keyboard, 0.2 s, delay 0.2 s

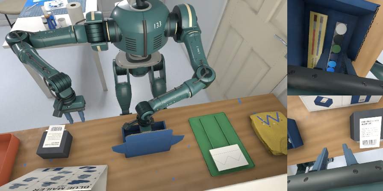R -296 665 382, 4 98 -18, -99 1 -17, 40. L 4 794 382, 1 100 0, -17 0 99, 33. Base. Camera 1576, 0 79 62, 100 0 0

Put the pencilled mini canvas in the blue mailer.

L> d32 r19 w2 z52
